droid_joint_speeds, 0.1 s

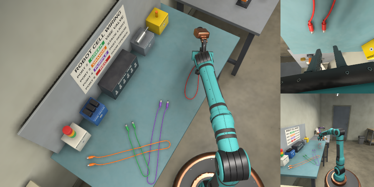R joints 55 2 107 -14 32 21, 459 -630 914, 25 -59 -77, 92 39 0, 32. Camera 236 185 2381, 26 -28 -92, -87 -48 -10

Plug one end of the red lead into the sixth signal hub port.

[0.00, 0.00, 0.00, 0.01, 0.00, -0.01, 0.71]
